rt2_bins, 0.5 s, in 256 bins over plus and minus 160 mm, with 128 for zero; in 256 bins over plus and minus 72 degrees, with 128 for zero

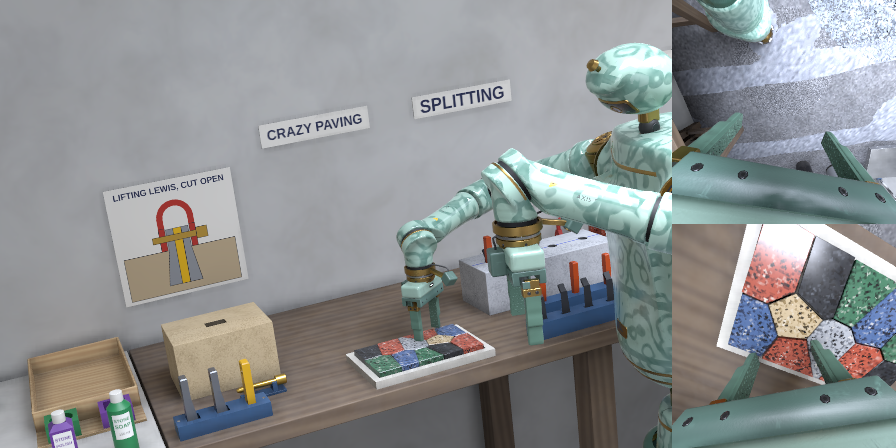R 512 -277 841, 0 0 -100, 56 83 0, 71. L 416 422 1108, 0 0 -100, 0 100 0, 110. Base. Camera 646 1672 1608, 2 -97 -25, -99 2 -14

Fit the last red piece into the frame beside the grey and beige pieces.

0 128 128 140 128 128 128 90 128 128 128 128 128 128 0 128 128 128
